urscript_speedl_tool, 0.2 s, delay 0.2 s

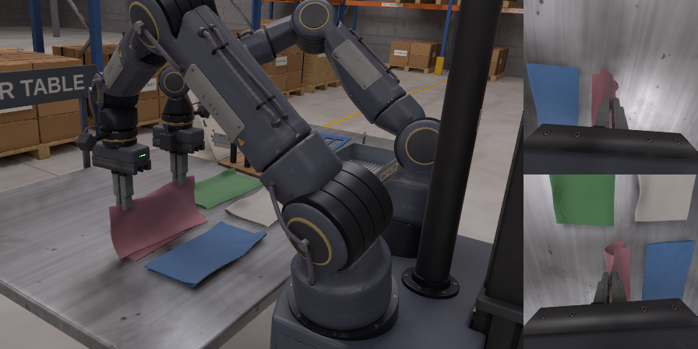R -167 387 1050, 3 100 -2, 86 -4 -51, 4. L -253 388 904, 3 100 -2, -86 4 51, 5. Base. Camera 491, 2 33 94, 100 -5 0

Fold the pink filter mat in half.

speedl(in_tool([0.001, -0.059, 0.035, -0.05, 0.02, 0.00]), a=5) # right
rq_move(255) # right
speedl(in_tool([-0.002, 0.060, 0.034, 0.07, 0.01, 0.00]), a=5) # left
rq_move(255) # left
set_base([0.000, 0.000, 0.00])
